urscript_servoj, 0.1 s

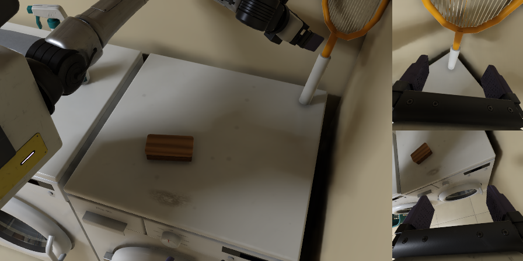R joints 72 26 -51 94 -75 80 -23, 529 -18 252, -13 76 -63, 99 4 -16, 94. L joints -1 98 10 111 48 -83 78, 463 625 282, 46 67 -58, 82 -57 0, 94. Torso joints 281. Base. Camera 624 -182 846, -32 56 -77, 87 49 0
servoj([1.2641, 0.4535, -0.8962, 1.6449, -1.3004, 1.3944, -0.4099]) # right
rq_move(0) # right
servoj([-0.0236, 1.7123, 0.1805, 1.9372, 0.8324, -1.4496, 1.3701]) # left
rq_move(0) # left
set_torso([0.281])
set_base([0.000, 0.000, 0.0000])

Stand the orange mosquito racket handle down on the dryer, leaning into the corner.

servoj([-0.0077, 1.7106, 0.1807, 1.9517, 0.8378, -1.4721, 1.3684]) # left
set_base([0.000, 0.000, 0.0003])
